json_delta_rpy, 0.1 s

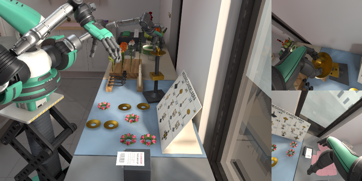R 451 -40 469, -1 0 -100, 100 0 -1, 96, tips 15 -12 123, 21 106 124, 4 106 125, -13 107 122, -28 104 102. L 522 527 345, 3 3 -100, -35 -93 -3, 38, tips 15 -21 124, 24 -74 125, 6 -74 125, -10 -41 65, -22 -40 58. Base. Camera 835 -762 743, -30 84 -46, 94 34 1

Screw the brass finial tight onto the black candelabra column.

{"left": {"position": {"x": 0.5, "y": -0.4, "z": -0.3}, "rotation": {"roll": -0.1, "pitch": 0.0, "yaw": 8.7}, "grip": 0.40, "ring": {"ring_x": 0.0, "ring_y": 1.1, "ring_z": 0.7}}}
